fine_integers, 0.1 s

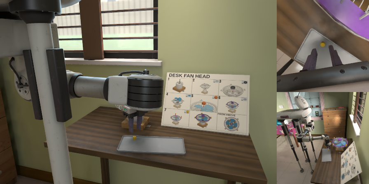R 561 -211 824, 5 8 -100, 84 -54 0, 34. Base. Camera -284 -505 1234, 92 30 -26, 30 -95 -2
56078,-21125,82449,-27177,-14763,-1321,3389,0,0,0

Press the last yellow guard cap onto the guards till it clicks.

56163,-20927,80621,-27163,-14784,-1319,3389,-6,-4,0
